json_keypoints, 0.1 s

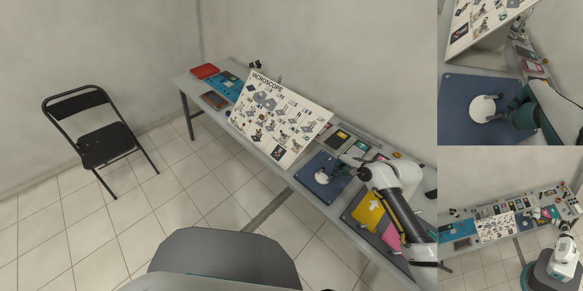R 463 -450 53, 0 1 -100, 99 12 0, 0, tips 15 40 125, 16 52 126, 7 44 73, -10 40 65, -21 39 59. Base. Camera 92 3 658, 61 7 -79, 10 -99 -1
{"arm": {"points": [462.6, -450.5, 173.5, 452.6, -450.9, 53.5, 472.5, -448.6, 53.5], "thumb": [14.9, 40.2, 124.9], "index": [16.5, 52.0, 125.8], "middle": [6.6, 44.1, 73.4], "ring": [-10.0, 40.0, 65.4], "little": [-21.3, 39.1, 59.4]}, "base": [0.0, 0.0, 0.000]}

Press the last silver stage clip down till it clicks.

{"arm": {"points": [462.5, -450.8, 172.8, 452.6, -451.5, 52.8, 472.6, -448.2, 52.9], "thumb": [15.0, 43.3, 123.8], "index": [17.1, 47.9, 124.8], "middle": [6.6, 44.0, 71.4], "ring": [-10.0, 41.1, 63.4], "little": [-20.9, 39.1, 57.4]}, "base": [0.0, -0.3, 0.000]}
